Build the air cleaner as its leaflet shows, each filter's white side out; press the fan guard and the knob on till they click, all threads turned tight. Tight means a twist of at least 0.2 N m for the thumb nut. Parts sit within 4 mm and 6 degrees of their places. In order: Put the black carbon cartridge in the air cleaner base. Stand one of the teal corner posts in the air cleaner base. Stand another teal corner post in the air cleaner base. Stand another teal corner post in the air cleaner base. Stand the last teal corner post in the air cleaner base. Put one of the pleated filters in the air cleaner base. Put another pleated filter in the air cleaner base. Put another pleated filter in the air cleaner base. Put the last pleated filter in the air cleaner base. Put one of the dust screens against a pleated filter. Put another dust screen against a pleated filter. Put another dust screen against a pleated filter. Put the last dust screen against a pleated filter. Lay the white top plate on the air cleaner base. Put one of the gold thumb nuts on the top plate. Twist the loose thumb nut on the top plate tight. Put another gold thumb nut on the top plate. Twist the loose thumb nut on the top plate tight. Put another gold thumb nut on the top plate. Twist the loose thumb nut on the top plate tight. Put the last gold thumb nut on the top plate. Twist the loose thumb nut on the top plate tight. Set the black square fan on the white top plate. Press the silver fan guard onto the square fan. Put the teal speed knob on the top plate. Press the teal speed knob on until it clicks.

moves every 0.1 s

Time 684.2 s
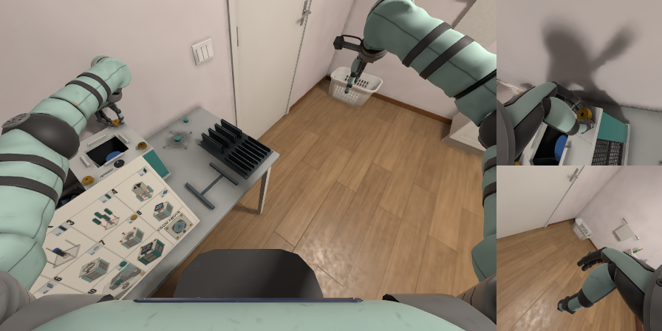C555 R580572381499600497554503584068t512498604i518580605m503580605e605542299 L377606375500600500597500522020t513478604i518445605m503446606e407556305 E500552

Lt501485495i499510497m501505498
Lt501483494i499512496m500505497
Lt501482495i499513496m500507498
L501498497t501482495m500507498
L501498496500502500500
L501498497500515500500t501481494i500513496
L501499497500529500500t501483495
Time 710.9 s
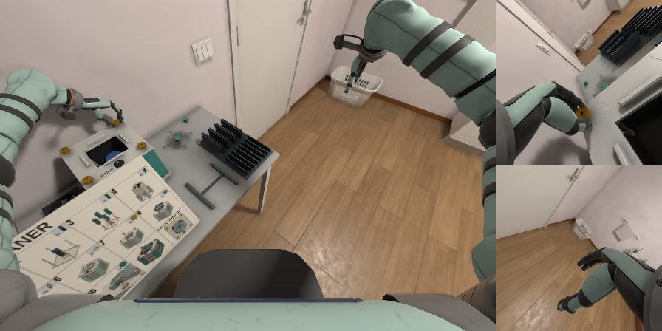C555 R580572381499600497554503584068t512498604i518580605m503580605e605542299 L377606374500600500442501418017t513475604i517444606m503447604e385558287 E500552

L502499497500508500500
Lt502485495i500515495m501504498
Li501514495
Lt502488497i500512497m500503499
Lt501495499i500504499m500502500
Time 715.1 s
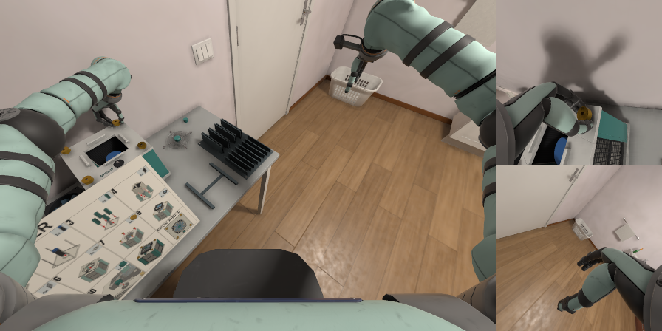C555 R580572381499600497554503584068t512498604i518580605m503580605e605542299 L377606375500600500599500517022t513479604i518444605m504443605e403552303 E500552

Lt501491498i500505498m500501499
Lt501483496i500510497m500503499
Lt502482494i499512496m500505498
Lt502482494i499513496m500505498
L500499498500507500500i499514496m500505499
L500499498500521500500m500504499e477495485
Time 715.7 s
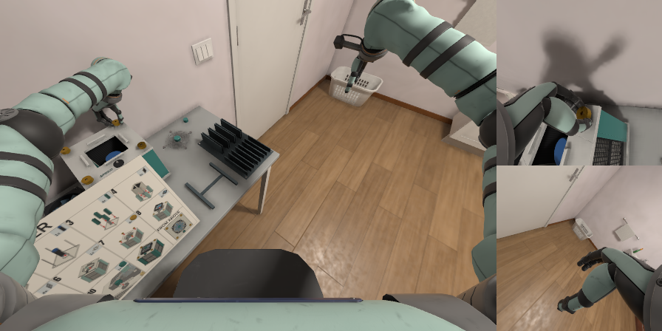C555 R580572381499600497554503584068t512498604i518580605m503580605e605542299 L377606375500600500599500513017t513476604i518445605m503447604e402552302 E500552

L500499497500534500500
L499499497500542499500
L500499498500546499500
L500499498500548499500
L501499498500548499500
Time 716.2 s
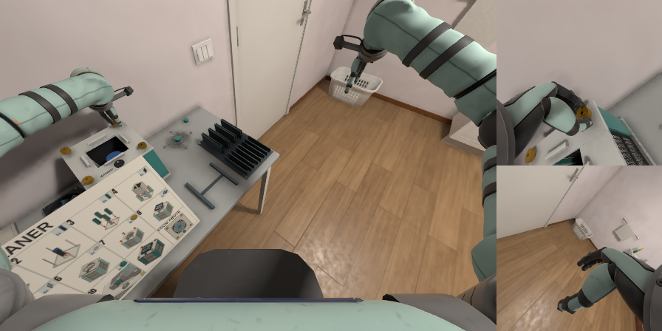C555 R580572381499600497554503584068t512498604i518580605m503580605e605542299 L377606375500600499580500440017t514475604i518445605m503447604e383549287 E500552

L501499498501548499500
L501499498501548499500e487499482
L501499498500549500500
L501499498500548500500
L501499498500547499500t500484495i499516495
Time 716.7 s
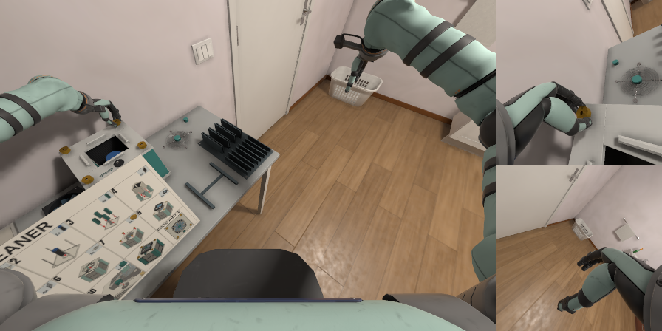C555 R580572381499600497554503584068t512498604i518580605m503580605e605542299 L377606374499600499502499400017t513475603i518444606m503446604e377550279 E500552

L501499498500546499500
L501499498501541499500
L501499498501530499500
L502499498500515500500
hold
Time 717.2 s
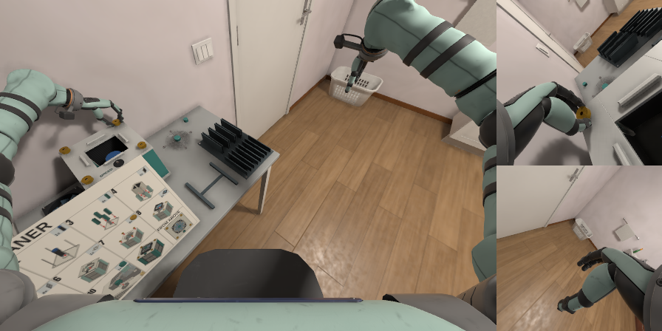C555 R580572381499600497554503584068t512498604i518580605m503580605e605542299 L377606374500600500443500418017t512475604i517445605m503446604e385557288 E500552

hold
Lt502487496i500512496
Lt501495499i500505499m500501500
L501498498t500501500i500499500m500499500
Lt500501500i500499500m500499500
L501499498500500500500t500502500i500498500m500498500
Lt500502500i500498500m500498500
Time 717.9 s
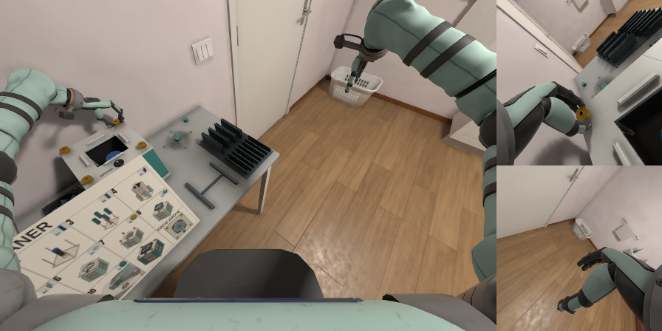C555 R580572381499600497554503584068t512498604i518580605m503580605e605542299 L377606374500600500442500418021t511477604i517442606m503444604e386557289 E500552

L501498498t500505500i500495500m500495500
Lt501506500m500494500
hold
hold
Lm501499501
Li501500500
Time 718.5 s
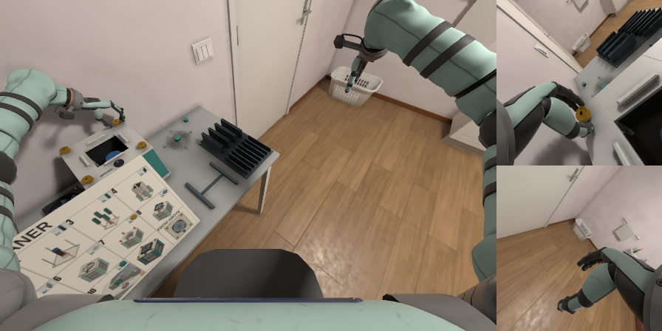C555 R580572381499600497554503584068t512498604i518580605m503580605e605542299 L377606374500600500442500418033t512483604i517437606m503437605e386557288 E500552

L501498499500498500500
L501498499500486500500
L501498498500472501500
L501498497500462500500
L501498497501456500500
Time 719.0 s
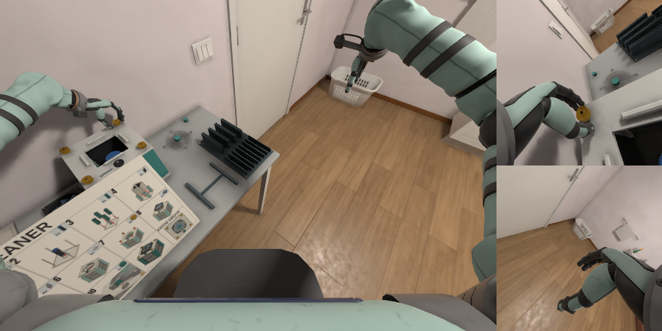C555 R580572381499600497554503584068t512498604i518580605m503580605e605542299 L377606374500600499477499403033t512484604i518437606m504437605e379554280 E500552

L502498498501454500500
L502498499501454499500
L501498500500453500500
L500498500500452500500e514495519
L500497500500452501500
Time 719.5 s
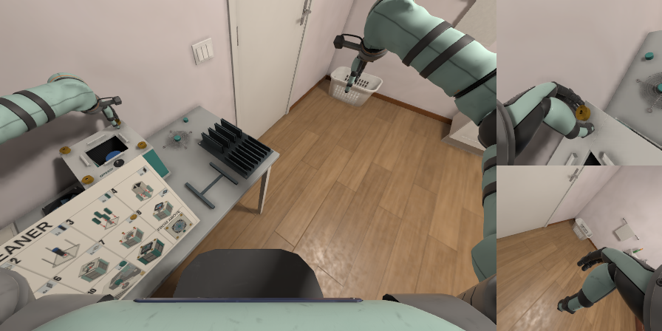C555 R580572382499600497554503584068t512498604i518580605m503580605e605542299 L377606374501600500561499420033t512484604i518437606m504437605e380547283 E500552

L500497499500453501500
L501498499500453501500
L501498499499453501500
L501498499499457501500
L501498499499463501500
